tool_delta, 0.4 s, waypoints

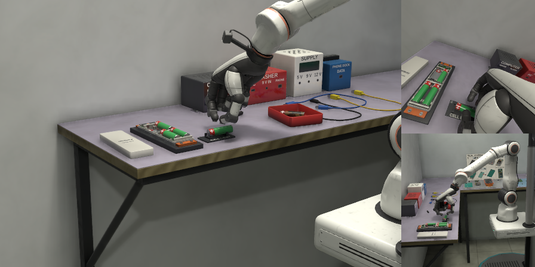R 45 434 1595, -21 96 -19, -43 8 90, 11, tips 25 43 155, 25 90 157, 9 62 105, -14 57 94, -30 56 84. Camera 471, 0 28 96, 100 0 0

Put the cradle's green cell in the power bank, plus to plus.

R494503518499501501499t500500500i500500500m500500500r500500500l499500500
